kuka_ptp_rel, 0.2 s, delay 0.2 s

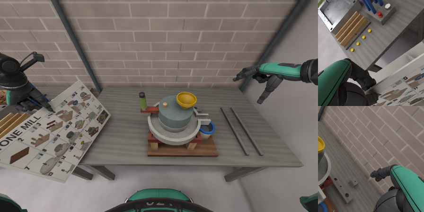R joints 42 111 -38 123 113 -31 -11, 444 -345 390, 23 11 -97, 88 40 26, 96, tips 15 -12 123, 24 106 124, 6 106 125, -10 40 66, -21 39 59. L joints 26 77 -12 105 60 -104 91, 422 477 301, -6 -28 -96, -19 -94 29, 0, tips 15 -40 124, 23 -53 125, 6 -54 124, -10 -40 59, -21 -40 53. Torso joints 302. Base. Head 0 42. Camera 114 0 638, 69 0 -72, 0 -100 0

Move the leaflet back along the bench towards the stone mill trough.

R: PTP_REL {A1 -0.07, A2 0.01, A3 0.11, A4 0.06, A5 -0.12, A6 0.00, A7 0.16}
L: PTP_REL {A1 0.83, A2 -0.76, A3 -0.83, A4 1.43, A5 0.00, A6 1.53, A7 -6.03}
L: SET_little({little_x -0.4, little_y -1.0, little_z -0.8})
